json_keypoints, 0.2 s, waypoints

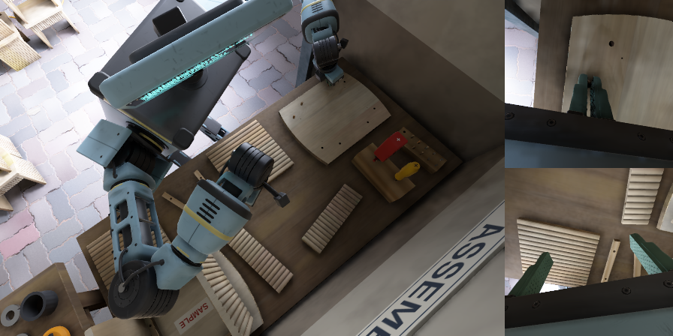R 403 -156 200, 0 0 -100, 0 -100 0, 110. L 430 395 47, 17 30 -94, 88 -48 1, 6. Base. Camera 512 -296 880, -21 27 -94, 88 47 -6
{"right": {"points": [402.7, -156.4, 320.3, 402.7, -91.4, 200.3, 402.7, -221.4, 200.3]}, "left": {"points": [408.9, 359.3, 159.6, 441.4, 388.6, 47.0, 418.3, 401.2, 46.8]}, "base": [0.0, 0.0, 0.000]}

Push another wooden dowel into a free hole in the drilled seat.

{"right": {"points": [402.9, -156.2, 320.3, 402.9, -91.3, 200.3, 402.9, -221.3, 200.3]}, "left": {"points": [409.9, 359.6, 159.2, 446.7, 386.1, 46.6, 414.9, 403.6, 46.2]}, "base": [0.0, 0.2, 0.000]}
